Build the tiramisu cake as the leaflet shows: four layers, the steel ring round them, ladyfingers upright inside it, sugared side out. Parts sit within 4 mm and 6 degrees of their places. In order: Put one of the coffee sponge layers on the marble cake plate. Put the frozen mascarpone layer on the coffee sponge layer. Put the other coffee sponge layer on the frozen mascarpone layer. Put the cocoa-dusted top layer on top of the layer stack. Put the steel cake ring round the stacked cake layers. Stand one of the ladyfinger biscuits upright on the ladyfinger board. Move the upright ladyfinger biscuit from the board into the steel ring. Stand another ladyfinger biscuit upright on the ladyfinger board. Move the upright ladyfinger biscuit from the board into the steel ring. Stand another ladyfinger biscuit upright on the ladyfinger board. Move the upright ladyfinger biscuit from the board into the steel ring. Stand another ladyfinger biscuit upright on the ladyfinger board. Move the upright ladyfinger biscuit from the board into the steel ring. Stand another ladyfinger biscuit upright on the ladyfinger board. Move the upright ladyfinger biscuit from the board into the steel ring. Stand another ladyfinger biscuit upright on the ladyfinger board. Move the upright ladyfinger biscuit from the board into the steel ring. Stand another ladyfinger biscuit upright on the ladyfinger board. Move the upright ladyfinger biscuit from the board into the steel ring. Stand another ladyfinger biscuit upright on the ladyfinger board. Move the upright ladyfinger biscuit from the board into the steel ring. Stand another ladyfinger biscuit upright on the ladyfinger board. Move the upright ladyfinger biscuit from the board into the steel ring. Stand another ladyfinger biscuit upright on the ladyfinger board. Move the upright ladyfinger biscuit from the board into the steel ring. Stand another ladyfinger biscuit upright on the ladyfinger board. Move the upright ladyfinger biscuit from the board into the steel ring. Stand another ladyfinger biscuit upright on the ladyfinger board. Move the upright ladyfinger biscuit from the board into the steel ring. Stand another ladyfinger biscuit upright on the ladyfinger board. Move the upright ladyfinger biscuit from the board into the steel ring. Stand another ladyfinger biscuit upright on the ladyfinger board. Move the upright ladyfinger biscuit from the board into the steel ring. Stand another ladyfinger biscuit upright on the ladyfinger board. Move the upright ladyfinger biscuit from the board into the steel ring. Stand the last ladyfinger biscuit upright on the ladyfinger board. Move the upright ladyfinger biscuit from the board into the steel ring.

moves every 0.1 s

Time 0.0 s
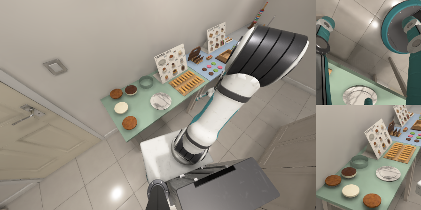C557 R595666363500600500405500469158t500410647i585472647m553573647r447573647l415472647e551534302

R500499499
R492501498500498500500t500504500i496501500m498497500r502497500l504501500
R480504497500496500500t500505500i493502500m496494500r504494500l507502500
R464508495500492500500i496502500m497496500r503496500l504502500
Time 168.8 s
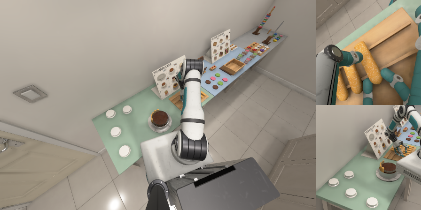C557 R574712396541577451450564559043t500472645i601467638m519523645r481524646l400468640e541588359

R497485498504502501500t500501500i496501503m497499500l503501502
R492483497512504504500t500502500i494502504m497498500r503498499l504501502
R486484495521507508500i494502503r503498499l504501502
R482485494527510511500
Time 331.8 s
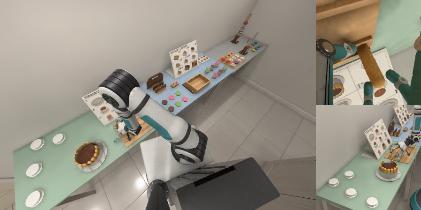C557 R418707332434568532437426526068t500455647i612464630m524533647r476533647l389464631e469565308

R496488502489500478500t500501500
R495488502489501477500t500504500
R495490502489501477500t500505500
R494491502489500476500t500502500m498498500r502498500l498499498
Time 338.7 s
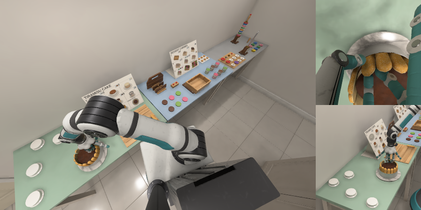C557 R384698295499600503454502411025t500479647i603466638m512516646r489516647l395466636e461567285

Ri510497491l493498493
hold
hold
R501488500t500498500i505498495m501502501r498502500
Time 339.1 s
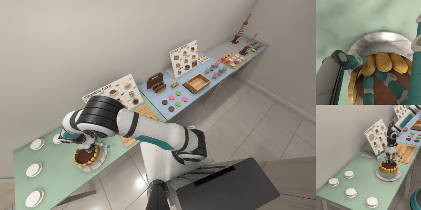C557 R384698295499600503454502411025t500479647i609465633m512516646r488516647l389464630e461567285

R502477500t500495500i502499498m503505501r496505500
R507476503500502499500t500492500i502499498m505508500r495507500
R514484508500506498500t500490500m507509500r494509500
R526493517500511495500t500490500i504499496m507509500r494509500
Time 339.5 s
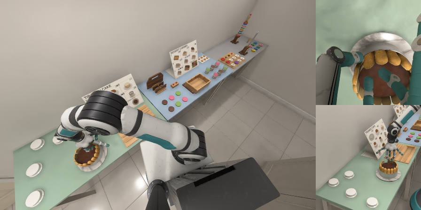C557 R386690297500600503450503413041t500471647i609464633m516523647r484523647l388464629e465562285

R539501524499516493500t500493500r495506500
R545504528499520492500
R547505529500521492500i502499498
R547506528501521491500
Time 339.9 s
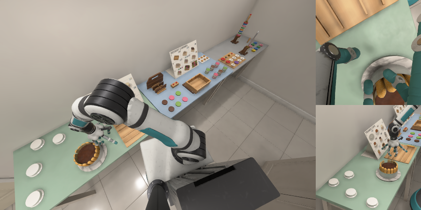C557 R405691308511599500429508430056t500464647i609465633m521529647r479529647l388464629e469558291

R547506528501522491500
R546506528501522491500i504499496
R546506528501522490500
R546507528501523490500
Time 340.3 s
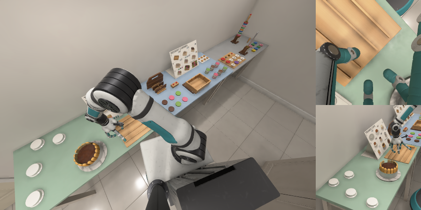C557 R425694320524597495412520457056t500464647i609464633m521529647r479529647l388464629e473556300

R546507528501524491500i502499498
R546506528501524490500
R545506528501524490500
R544507527501524490500i504499496
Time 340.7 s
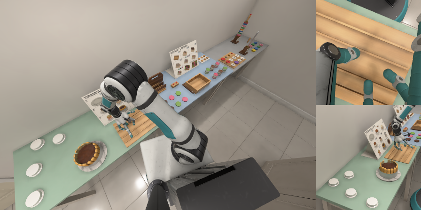C557 R445697332534593485406533491056t500464647i609464633m521529647r479529647l388464629e477558310

R544507527501525489500
R543507528501525489500
R543507529501525489500i502499498
R542507529500525489500
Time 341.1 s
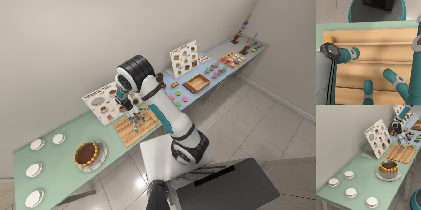C557 R464701344541587471416548526056t500464647i609464633m521529647r479529647l388464629e482562323

R541507529500526488500
R541508529500525488500i504499496
R539508528500523489500
R531506522500518491500
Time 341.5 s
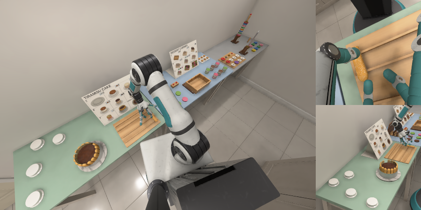C557 R481704356541579455441561554056t500464647i609464633m521529647r479529647l388464629e489570338

R521504515500512493500i502499498
R511501507500506496500
hold
Ri504499496
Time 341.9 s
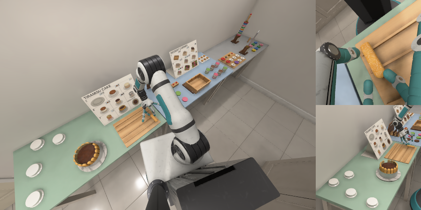C557 R486705360540576449452565560056t500464647i609464633m521529647r479529647l388464629e492574342

hold
R501500499
R502505496i503499498
R504510494
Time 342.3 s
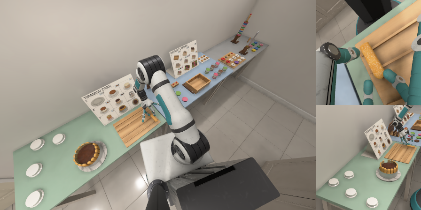C557 R486706359540576450452565559056t500464647i610464632m521529647r479529647l388464629e492574342

R504511494501500501500i503499497
R503510496
R503507497
R502504498t500502500m498498500r502498500l499500500
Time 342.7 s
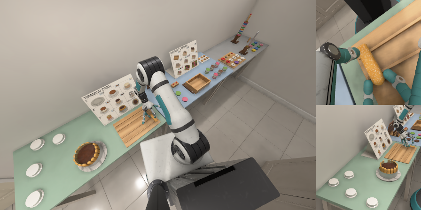C557 R488711358540577450452564560056t500464647i612463630m521529647r479529647l388464629e492576343

R501502499t500503499m498498499r502498499
R501502500t500505498i496502504m497496498r503496498l503501503
R501501500t500506498i494502505m497496498r503496498l506502505
R500501501t500503499i494502505m498498499r502498499l506502505
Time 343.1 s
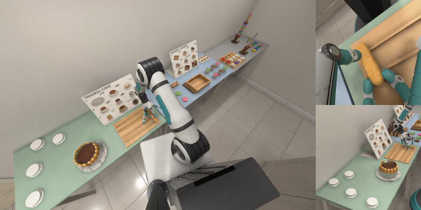C557 R487712358540577450452564560047t500469645i609465632m519525645r481525645l390464632e491577343

Rt500502500i494502505m498498500r502498500l506502505
R500500501t500501500i494502505l506502505
Ri494502504m497498500r503499500l506502505
R501497499t500502499i495501503r503498499l506502504
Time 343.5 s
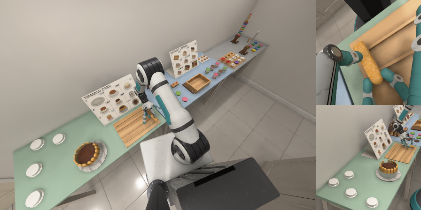C557 R487712358540577450452564560044t500471645i602467638m519523646r481524646l397467637e491577344

R500491498i496501502m497498499l505501504
R497486497502499501500t500502500i495502503l504501503
R488485492507496505500i495502503
R478486486512493510500i495502503l499500499
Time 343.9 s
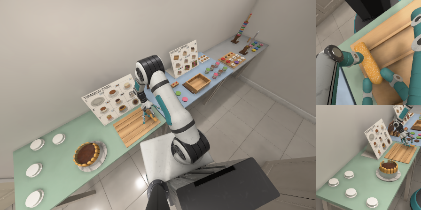C557 R484708357539580455448559562041t500473645i596469642m519523645r481523645l402468641e491571339

R470488482516492514500t500501500m497499499r503498499
R467489480518491517500l499499499
R466490480518491518500l502500501
R465491481517492519500
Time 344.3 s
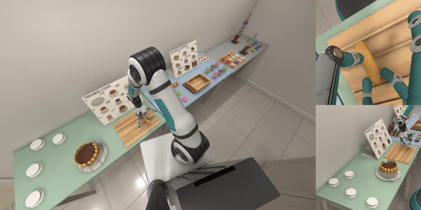C557 R470704350522596482429528565040t500474645i593470643m519522645r481522645l401468640e490555324

R464493481516492520500l502501501
R464494482515492521500l502501501
R464495482515492521500l502501501
R464495482514493521500l503501501
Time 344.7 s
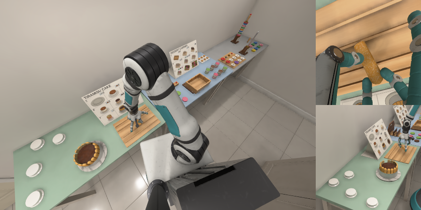C557 R452702343494600507419491558040t500474645i593470643m519522645r481522645l404469642e491547311

R464496483514493522500
R464497484513493522500l502501501
R462497483512494522500
R461499482511494523500
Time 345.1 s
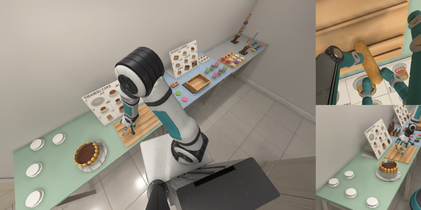C557 R435700337462589524422455544040t500474645i593470643m519522645r481522645l407470643e486547305

R462502484511494523500
R464504486510494522500
R473506489507496517500
R483508493505497512500
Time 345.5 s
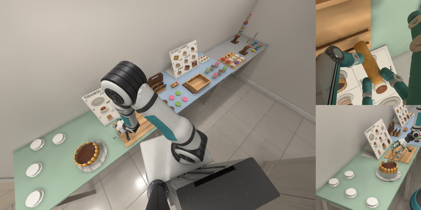C557 R419701331436570531437428530040t500474645i593470643m519522645r481522645l407470643e475556304

R492506497
hold
R501500500500500501500
hold
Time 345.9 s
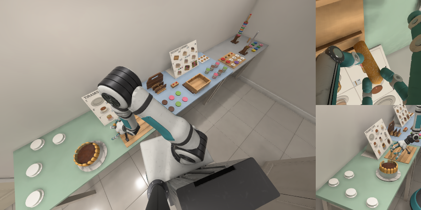C557 R416702330431565532441424528040t500474645i593470643m519522645r481522645l407470643e471560305

hold
hold
hold
R500502500502499504500
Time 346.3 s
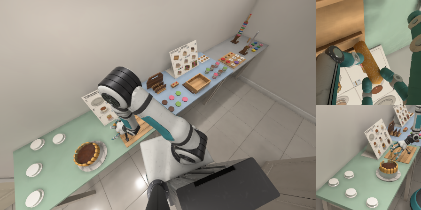C557 R416703330431565532441424527040t500474645i593470643m519522645r481522645l407470643e471560305

R500505501504498506500
R500506501503498504500
R501506500501499502500
R502504499
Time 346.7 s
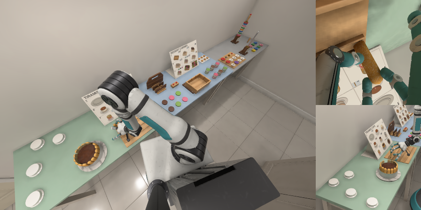C557 R416706331427560532445420523040t500474645i593470643m519522645r481522645l407470643e468566308

R501502499
R501501499t500498500i505498497m498500500r503501500l495498497
R502502499t500495502i513496492m499502501r501503501l486495491
R502502499t500490502i516495489m502506501r498507501l483494488
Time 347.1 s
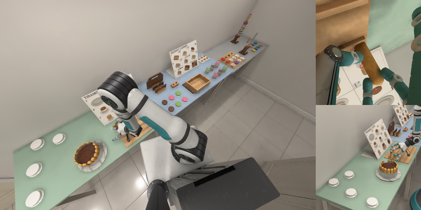C557 R416706331427560532445420523044t500471646i602467638m519524646r481524646l398467638e467567308

R503502499t500495502i512496491m501504501r499504501l486495489
R503502499t500494500i508497493m503506500r497506500
R504503499t500494500i505498495m504506500r496506500
R504502499t500494500i503499497r497505500
